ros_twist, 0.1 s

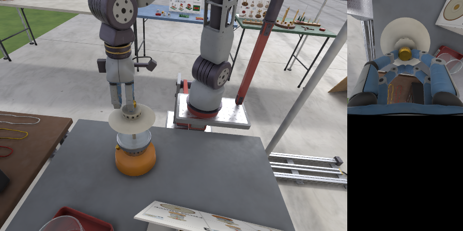R 615 -287 275, 0 0 -100, 98 20 0, 21, tips 18 -19 147, 18 19 146, -18 6 142, -18 -5 142. Base. Camera 1047 -144 623, -75 0 -66, -6 99 8

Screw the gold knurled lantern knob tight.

twist: {linear: {x: -0.032, y: 0.010, z: 0.000}, angular: {x: 0.00, y: 0.00, z: -2.13}}
gripper: {position: 0.007}
thumb: {thumb_x: 0.000, thumb_y: 0.000, thumb_z: 0.000}
index: {index_x: 0.000, index_y: 0.000, index_z: 0.000}
middle: {middle_x: 0.000, middle_y: 0.000, middle_z: 0.000}
ring: {ring_x: 0.000, ring_y: 0.000, ring_z: 0.000}
cmd_vel: {linear: {x: 0.000, y: 0.000}, angular: {z: 0.00}}
